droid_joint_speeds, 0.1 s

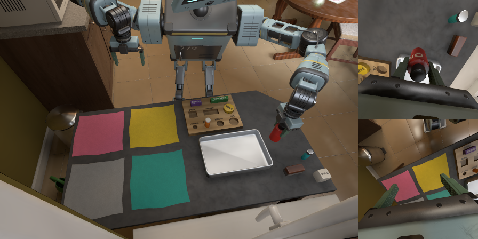R joints 22 120 37 125 -53 90 -132, 370 -320 312, 0 0 -100, 0 100 0, 110. L joints -39 133 67 77 103 -82 -52, 609 363 146, 1 0 -100, 98 19 1, 47. Torso joints 296. Base. Camera 1123 -57 925, -58 -3 -81, -4 100 -1

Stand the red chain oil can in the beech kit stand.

[0.02, 0.00, 0.01, -0.01, 0.01, 0.02, -0.01, 0.00, 0.08, -0.05, 0.03, 0.54, -0.02, -0.01, 0.48, 0.59, -0.009, 0.000, 0.000, 0.00]
